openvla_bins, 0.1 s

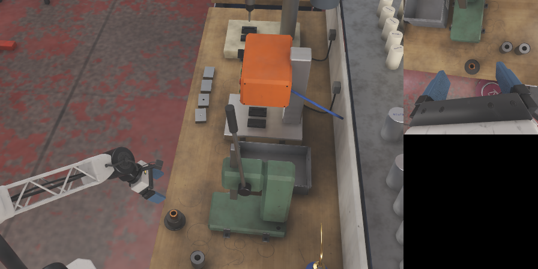R -148 179 1521, 67 46 58, 12 71 -70, 94. Camera 1502, -5 -66 -75

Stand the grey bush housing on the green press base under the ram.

126 139 143 132 136 127 255
